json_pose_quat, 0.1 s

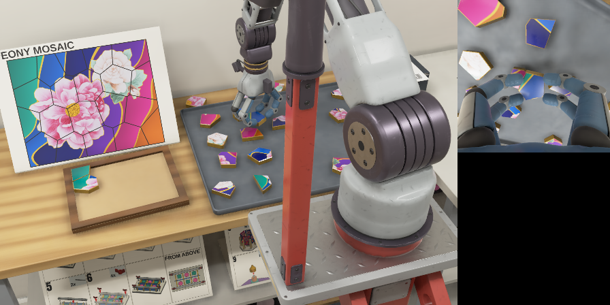R 746 71 47, -1 0 -100, 40 -92 0, 28, tips 19 -22 130, 18 22 130, -18 22 130, -18 -25 131. Base. Camera -400 414 903, 76 -17 -63, -25 -97 -4
{"arm": {"position": [0.746, 0.071, 0.047], "rotation": [0.001, 0.979, 0.204, -0.004], "gripper": 0.028, "thumb": [0.019, -0.022, 0.130], "index": [0.018, 0.022, 0.130], "middle": [-0.018, 0.022, 0.130], "ring": [-0.018, -0.025, 0.131]}, "base": [0.000, 0.000, 0.000]}

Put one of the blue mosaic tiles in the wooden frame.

{"arm": {"position": [0.728, 0.112, 0.047], "rotation": [0.001, 0.980, 0.199, -0.003], "gripper": 0.013, "thumb": [0.019, -0.018, 0.128], "index": [0.018, 0.014, 0.127], "middle": [-0.018, 0.014, 0.127], "ring": [-0.018, -0.015, 0.127]}}
